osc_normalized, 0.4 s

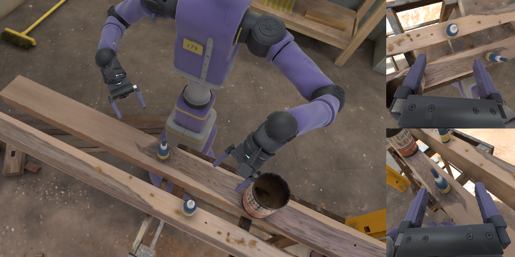R 309 -116 1055, 52 78 -35, 79 -59 -13, 68. L 411 220 1149, 45 -29 -85, -38 -92 11, 68. Camera 693 169 1760, -50 -11 -86, -41 91 12

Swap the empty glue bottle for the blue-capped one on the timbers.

[-0.080, 0.315, -0.310, 0.089, -0.222, 0.119, -1.00, 0.132, -0.188, -0.386, 0.101, -0.019, 0.143, -1.00]
